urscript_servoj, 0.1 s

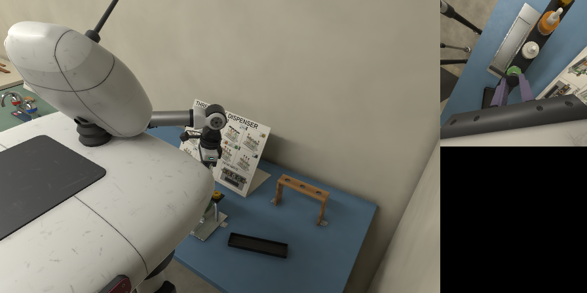R joints -79 109 78 126 67 101 -4, 564 112 199, -15 16 -98, 70 72 1, 23. Torso joints 628. Base. Camera -49 -417 852, 67 49 -56, 59 -81 -1
servoj([-1.3862, 1.9097, 1.3569, 2.2025, 1.1613, 1.7574, -0.0772])
rq_move(202)
set_torso([0.628])
set_base([0.000, 0.000, 0.0000])

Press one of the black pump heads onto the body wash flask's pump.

servoj([-1.3894, 1.9059, 1.3589, 2.2046, 1.1620, 1.7531, -0.0744])
rq_move(255)
set_torso([0.627])
set_base([0.000, 0.000, -0.0001])
